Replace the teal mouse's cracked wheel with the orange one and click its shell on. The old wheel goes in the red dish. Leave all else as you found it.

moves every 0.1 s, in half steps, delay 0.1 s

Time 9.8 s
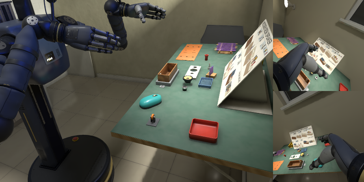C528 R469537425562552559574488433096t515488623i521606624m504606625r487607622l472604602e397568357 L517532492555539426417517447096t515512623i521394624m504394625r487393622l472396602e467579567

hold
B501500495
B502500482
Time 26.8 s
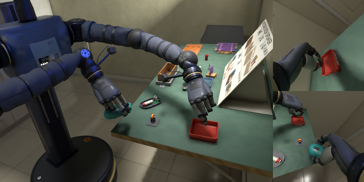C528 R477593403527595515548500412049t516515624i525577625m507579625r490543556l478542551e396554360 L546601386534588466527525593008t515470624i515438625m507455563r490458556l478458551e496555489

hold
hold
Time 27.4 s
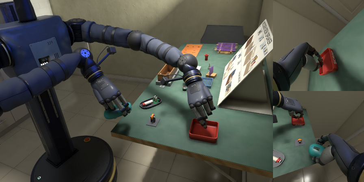C528 R477593403527595515548500412049t516515624i525577625m507579625r490543556l478542551e396554360 L546605386534588467527524593008t515470624i515438625m507455563r490458556l478458551e495557488

L500524500
L502516501t501490497i502509497
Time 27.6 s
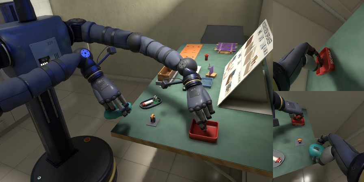C528 R477593403527595515548500412049t516515624i525577625m507579625r490543556l478542551e396554360 L546608386534588467527524593008t515470624i515438625m507455563r490458556l478458551e494559487

L500508500t500497499i500503499
Lt500501500i500499500
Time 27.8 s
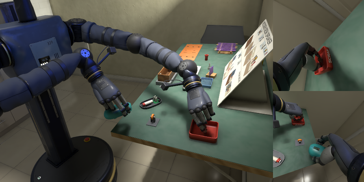C528 R477593403527595515548500412049t516515624i525577625m507579625r490543556l478542551e396554360 L546610386534588467527524593008t515470624i516438625m507455563r490458556l478458551e494560487

Lt500502500i500498500
Lt500503500i500497500
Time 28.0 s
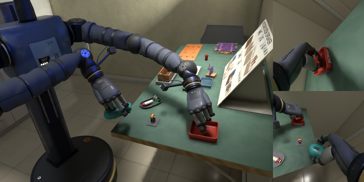C528 R477593403527595515548500412049t516515624i525577625m507579625r490543556l478542551e396554360 L546610386534588467527524593010t515471624i515436625m507455563r490458556l478458551e494560487

Lt500503500i500497500
Lm500501502r500501501l500501501
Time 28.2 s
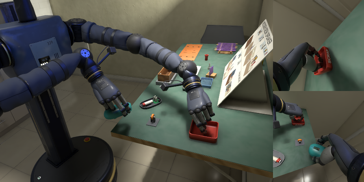C528 R477593403527595515548500412049t516515624i525577625m507579625r490543556l478542551e396554360 L546610386534588467527524593013t515473624i515435625m507455563r490458556l478458551e494560487

Lt500502500m500501503r500501502
Ll500500501
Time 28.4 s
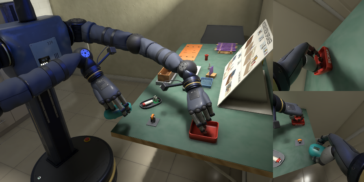C528 R477593403527595515548500412049t516515624i525577625m507579625r490543556l478542551e396554360 L546610386534588467527524593014t515474624i515433625m507456564r490458557l478459552e494560487

Ll500500501
hold
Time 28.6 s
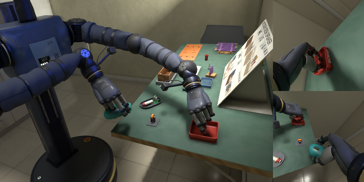C528 R477593403527595515548500412049t516515624i525577625m507579625r490543556l478542551e396554360 L546610386534588467527524593015t515474624i515433625m507456565r490459558l478459552e494560487

Rt504550480i496473493m499474492
hold
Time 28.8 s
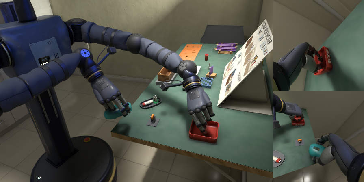C528 R477593403527595515548500412049t516515624i525577625m507579625r490543556l478542551e396554360 L546610386534588467527524593015t515474624i515433625m507456565r490459558l478459553e494560487

Rt503547482i497474493m499476492 L500498500
Rt503543485i498477494m499478493 L500486500
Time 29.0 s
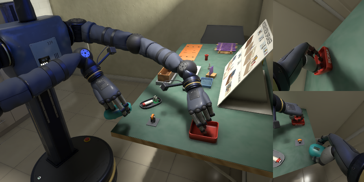C528 R477593403527595515548500412049t515515624i523578625m507579625r490543556l478542551e396554360 L546610386534588467527524593015t515475624i515433625m507456565r490459558l478459553e494560487

Rt503539488i498479495m499479494 L496468503500502500500m500500502r500500502l501500502
Rt503537490i498480496m500481495 L484446510502506501500i500499500m500499504
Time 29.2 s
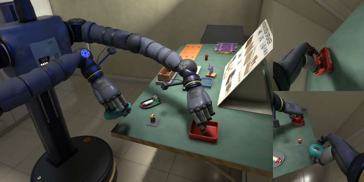C528 R477593403527595515548500412049t515514624i524577625m506579625r490543556l478542551e396554360 L546608386534588467527524593015t515475624i515433625m507456566r490459558l478459553e494559487

Rt503535490i498481496m500482495 L468434519502506501500t501502500i500497500m500500504l501502503
Rt503534491i498482496 L442450531503506499500m500499504r500500502l501502503
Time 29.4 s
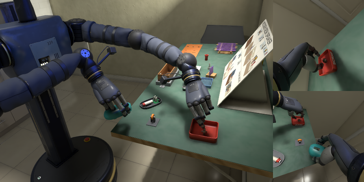C528 R477593403527595515548500412049t515514624i524577625m507579625r490543556l478542551e396554360 L544601387533589467529524593016t515475624i515432625m507456568r490459560l478459554e496556490

Rt503533492m499483496 L422476543502508501500t500502500m500500502l500501504
Rt502532492i498483497 L411494547504508502500m500500502r500500502
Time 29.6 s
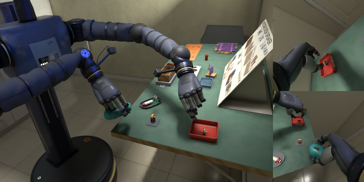C528 R477593403527595515548500412049t515514624i524577625m507579625r490543556l478542551e396554360 L536597391532589467532523592019t515476624i515430625m507456570r490459561l479461556e499551498

Rm500484496 L409500546504508502500m500500502r500500502l500500502
Ri498484497m500484496 L409500546502508501500r500500502
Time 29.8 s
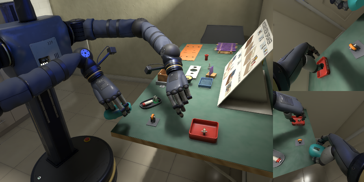C528 R477593403527595515548500412049t515514624i524577625m506579626r490543556l478542551e396554360 L527596396531589467534522591019t515477624i515430625m507456571r490459562l478461558e501547507

L412500545501508503500m500500502r500500502e502458553
Rt503531493 L422504539503508504500r500500502e500464536
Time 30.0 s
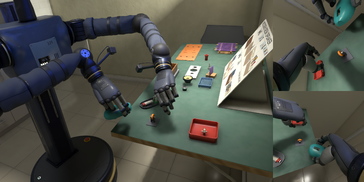C528 R477593403527595515548500412049t515514624i524577625m507579626r490543556l478542551e396554360 L517596401530589466537522591019t515477624i515430625m507456572r490459564l478461559e502543514

L437508531504506502500e499478524
L458512521502504501500r500501501e499488515
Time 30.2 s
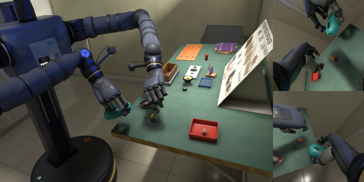C528 R477593403527595515548500412050t515514624i524577625m507579626r490543556l478542551e396554360 L509597406529590467539521590019t515477624i515430625m507456573r490459565l478461559e502538518

L476510512r500501501e500498509
L490508506502502501500e500500504
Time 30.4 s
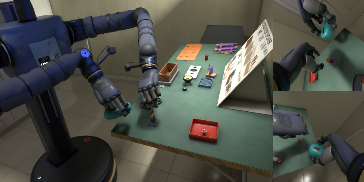C528 R477593403527595515548500412050t515514624i524577625m507579626r490543556l478542551e396554360 L505598407528590466540521589019t515477624i515430625m507456574r490459565l478461559e502536520

R500500500 L497506501e500500500
hold
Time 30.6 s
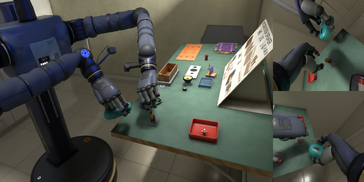C528 R477593403527595515548500412050t515514624i524577625m507579626r490543556l478542551e396554360 L504599408528590467540521589019t515477624i515430625m507456574r490460566l478461559e502537521

Rm499485496
hold
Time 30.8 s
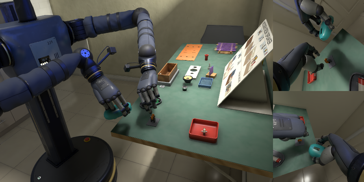C528 R477593403527595515548500412050t515514624i524577625m507579626r490543556l478542551e396554360 L504599408528590467540520589019t515477624i515430625m507456574r490460566l478461559e502537521

hold
L498512499
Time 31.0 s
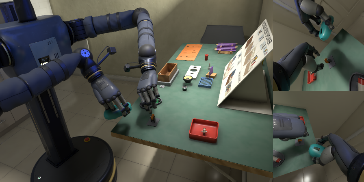C528 R477593403527595515548500412050t515514624i524577625m506579626r490543556l478542551e396554360 L504599408528590467540520589019t515477624i515430625m507456574r490460566l478461559e502537521

L498526499
L498532499
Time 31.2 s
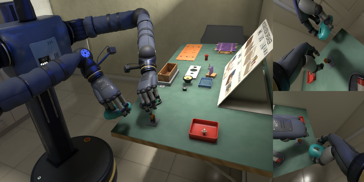C528 R477593403527595515548500412050t515514624i523577625m506579626r490543556l478542551e396554360 L504601408528590467540520589019t515477624i515430625m507456574r490460566l478461559e502537520

L500530500t500496500i500504500
L500524500t500495500i500505500
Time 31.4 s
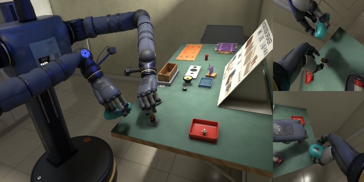C528 R477593403527595515548500412050t515514624i523577625m506579626r490543556l478542551e396554360 L504605408528590467540520589019t515477624i515430625m507456574r490460566l478461559e502539520

L500516500i500505500
L500508500t500496500i500505500
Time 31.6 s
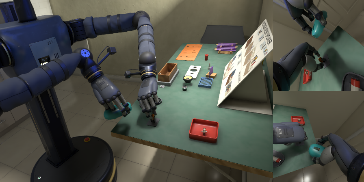C528 R477593403527595515548500412050t515514624i523577625m506579626r490543556l478542551e396554360 L504607408528590467540520589014t515473624i515433625m507456574r490460566l478461559e502540519

Lt500496500i500505500
Lt500496500i500505500
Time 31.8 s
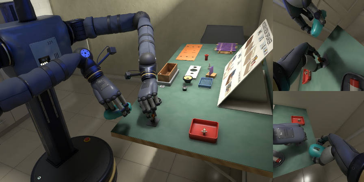C528 R477593403527595515548500412050t515514624i523577625m506579626r490543556l478542551e396554360 L504608408528590467540520589011t515471624i515436626m507456574r490460566l478461559e502541519

L498500499t500499499i500503499
Lt500494498i501507497m500501499r500500498l500500499
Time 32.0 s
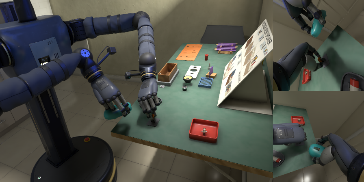C528 R477593403527595515548500412050t515514624i523577625m506579626r490543556l478542551e396554360 L504608408528590467540520589009t515471625i515437626m507456574r490460566l478461559e502541519

Lt501489497i502512496m500500497r500500497l501500497
Lt501487497r500500497
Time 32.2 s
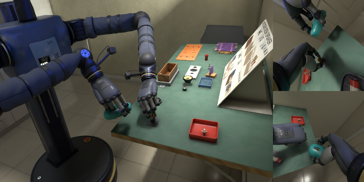C528 R477593403527595515548500412050t515514624i523577625m506579626r490543556l478542551e396554360 L504608408528590467540520589009t515471624i515438625m507456573r490460565l478461558e502541519

Lm500500497r500500497l501499497
L500498500m500500497r500500497
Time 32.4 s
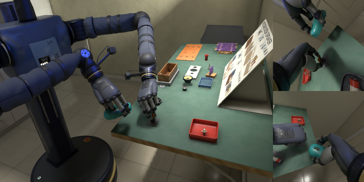C528 R477593403527595515548500412050t515514624i523577625m506579626r490543556l478542551e396554360 L504608408528590467540520589008t515470624i516438625m507456571r490460563l479461556e502541519

L502486501500504500500m500500497r500500497l500499498
L502468505500512500500m500500497r500500497l500500498
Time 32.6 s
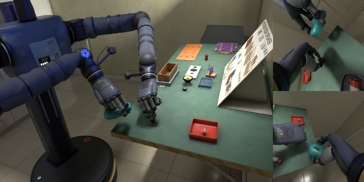C528 R477593403527595515548500412050t515514624i523577625m506579626r490543556l478542551e396554360 L504607408528590467541520589008t515470624i515438625m507456569r490460561l479460555e502541519

L504450522501524498500
L508444547502532496500m500500497r500499497l500499498
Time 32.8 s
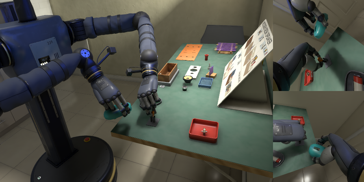C528 R477593403527595515548500412050t515514624i523577625m506579626r490543556l478542551e396554360 L504603409526590465546520586008t515470624i515438625m507456567r490460559l479460554e502541520

L511460571501536498500
L514486588503538499500m500500497
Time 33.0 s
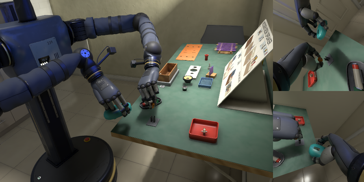C528 R477593403527595515548500412050t515514624i523577625m506579626r490543556l478542551e396554360 L505597415522590463557519580008t515470624i515438625m507456566r490459558l479459552e502543526

L516500596504540497500r499499499l500499499
L517504594504538497500
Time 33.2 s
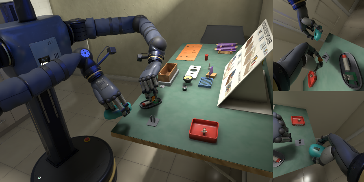C528 R477593403527595515548500412050t515514624i523577625m506579626r490543556l478542551e396554360 L506596425517590461568518571008t515470624i515438625m507456564r490459557l479459552e501547534

L516510584504534497500
L513518572504530497500m500499499r500498499
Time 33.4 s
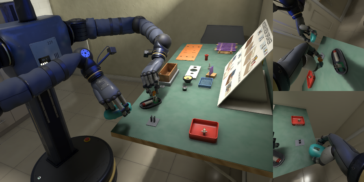C528 R477593403527595515548500412050t515514624i523577625m506579626r490543556l478542551e396554360 L508597435513590459578516561008t515470624i515438625m507456563r490458556l478458551e499549540

L510522547503522499500
L503524524503514499500
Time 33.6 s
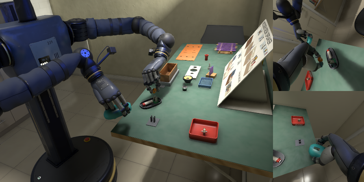C528 R477593403527595515548500412050t515514624i523577625m506579626r490543556l478542551e396554360 L509599442509591459584515552008t515470624i515438625m507455563r490457556l478458551e498550543

L500516509503508499500
L501508503
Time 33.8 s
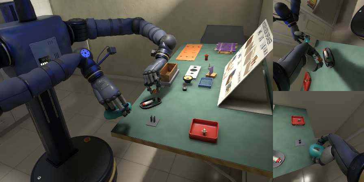C528 R477593403527595515548500412050t515514624i523577625m506579626r490543556l478542551e396554360 L509601444508591459586515549009t515470624i515438625m507455563r490457556l478458551e498551544

hold
hold
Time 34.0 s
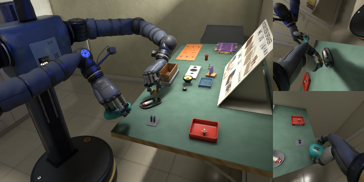C528 R477593403527595515548500412050t515514624i523577625m506579626r490543556l478542551e396554360 L509601444507591459586515548009t515470624i515438625m507455563r490457556l478458551e498551544

hold
L501504498503502499500
L503508499
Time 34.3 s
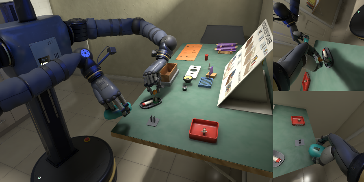C528 R477593403527595515548500412050t515514624i523577625m506579626r490543556l478542551e396554360 L510602444507591459586514548009t515470624i515438625m507455563r490457556l478458551e498551544

L503512499
L500518500
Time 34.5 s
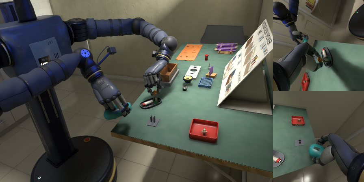C528 R477593403527595515548500412050t515514624i523577625m506579626r490543556l478542551e396554360 L510603444507591460587514548009t515470624i515438625m507455563r490457556l478458551e498552543

L500518500
L500518500
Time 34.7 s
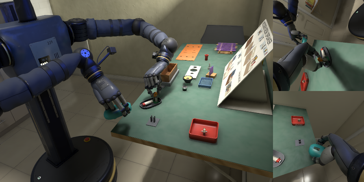C528 R477593403527595515548500412050t515514624i523577625m506579626r490543556l478542551e396554360 L510605444507591460587514548009t515470624i515438625m507455563r490457556l478458551e498552542

L500516500
L499512502
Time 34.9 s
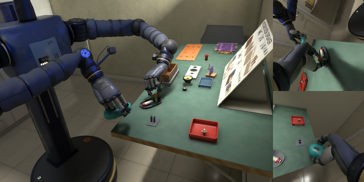C528 R477593403527595515548500412050t515514624i523577625m506579626r490543556l478542551e396554360 L510607444507591460587514548009t515470624i515438625m507455563r490457556l478458551e498553542

hold
L500502500
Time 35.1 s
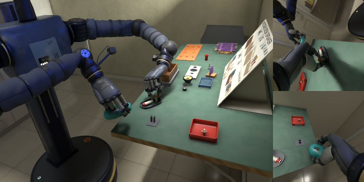C528 R477593403527595515548500412050t515514624i523577625m506579626r490543556l478542551e396554360 L510608444507591460587514548009t515470624i515438625m507455563r490457556l478458551e498554542

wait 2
R503500504 Lt501491498i501508498
R505502507 Lt500497499i500503499
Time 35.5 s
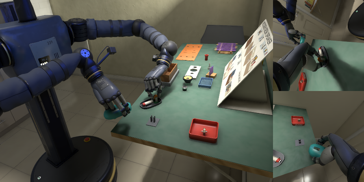C528 R477593403527595515548500412050t515514624i523577625m506579626r490543556l478542551e396554360 L510608444507591460587514548008t515470624i515438625m507455563r490457556l478458551e498554542

R510504516 Lt500501500i500499500
R517504524 L500498500t500502500i500498500
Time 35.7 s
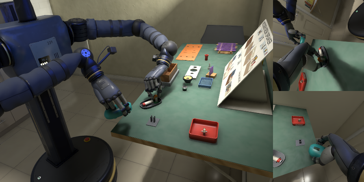C528 R478593404527595515548500412050t515514624i523577625m506579626r490543556l478542551e396554360 L510608444507591460587514548009t515470624i515438625m507455563r490457556l478458551e498554542

R523506534 L500486500t500503500i500497500
R527508540e542498532 L502470501t500504500i500496500
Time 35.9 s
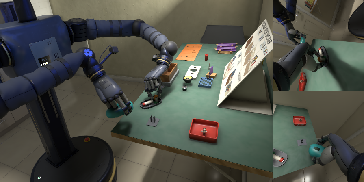C528 R479594407527595515548500412050t515514624i523577625m506579626r490543556l478542551e399554362 L510608444507591460587514548011t515472624i515436625m507455563r490457556l478458551e498554542

R532508548 L508444506t500504500i500495500m500501505r500502504l501502502
R539508556499500502500 L520428514i500496500m500502507r500501503l500501503
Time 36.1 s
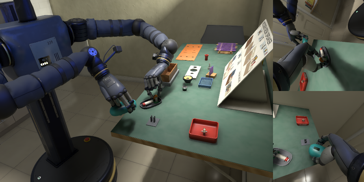C528 R482595411527595515548500412050t515514624i523577625m506579626r490543556l478542551e403555366 L510605444507591460587514548014t515474624i515434625m507455563r490457556l478458551e498553542

R544512567 L545442530m499502507r500502507l500502506
R550514575e559502566 L567468545m499500506r500500504
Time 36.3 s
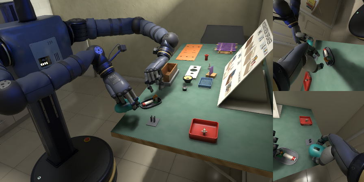C528 R486596417526595515548500412050t515514624i523577625m506579626r490543556l478542551e409555371 L512597445508591460587514548017t515476624i515431625m507456567r490458559l478460553e498550544

R550514575 L567488545m500500502r500500504l500500502
R546512568 L555496537500502500500m500500502r500500502l501500502
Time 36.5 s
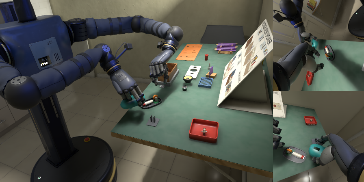C528 R492598425526596514548500412050t515514624i523577625m506579626r490543556l478542551e416556378 L519593450507591460587514548018t515476624i515430625m506457571r490459562l478461557e498549544

R535508551498502499500 L536498525m500500502r500500502
R521506533 L522500514
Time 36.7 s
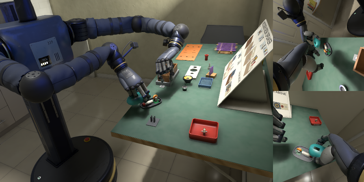C528 R497599433526596514548500412050t515514624i523577625m506579626r490543556l478542551e421556386 L526593454507591460587514547018t515476624i515430625m506457572r490459564l478460557e498549544

R512502517500500500500 L512500506m500499502r500501501l500500501
R504500506 L505500503r500501501
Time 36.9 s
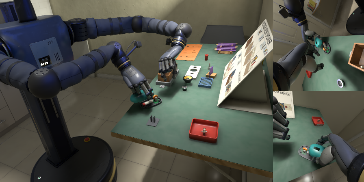C528 R500600437526596513547499412050t515514624i523577625m506579626r490543556l478542551e424557390 L528592456507591460587514547018t515476624i515430625m506457573r490459565l479461559e499549543

Rt501531493i499484497m500484496
hold
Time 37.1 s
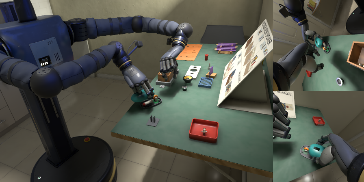C528 R500600438526596513548500412050t515514624i523577625m506579626r490543556l478542551e424557391 L529593456507591460587514547018t515476624i515430625m506456574r490460565l479461559e499549543

R500500500
hold
